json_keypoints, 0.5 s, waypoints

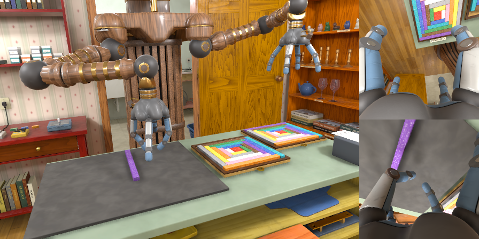R 605 -177 76, 1 0 -100, 29 96 0, 31, tips 0 -25 179, 145 0 158, 0 25 179, -146 0 157. L 465 553 297, 0 0 -100, 57 -82 0, 195, tips 0 110 179, 110 0 179, 0 -110 179, -110 0 179. Camera 1461 -349 418, -91 30 -27, 32 95 -4
{"right": {"points": [603.8, -177.2, 196.4, 597.1, -201.2, 76.3, 612.0, -152.7, 76.5], "thumb": [0.0, -25.4, 179.0], "index": [145.5, 0.0, 157.6], "middle": [0.3, 24.8, 178.9], "ring": [-145.6, -0.1, 157.4]}, "left": {"points": [465.0, 553.3, 417.4, 526.5, 464.6, 297.6, 403.4, 641.4, 297.1], "thumb": [0.0, 109.7, 178.8], "index": [109.8, 0.0, 178.8], "middle": [0.0, -109.7, 178.9], "ring": [-109.8, 0.0, 178.8]}}

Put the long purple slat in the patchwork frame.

{"right": {"points": [593.9, -252.9, 179.5, 592.7, -278.3, 59.5, 595.1, -227.4, 59.5], "thumb": [0.0, -25.0, 179.6], "index": [145.2, 0.0, 157.7], "middle": [0.3, 25.2, 179.0], "ring": [-146.0, -0.1, 157.1]}}
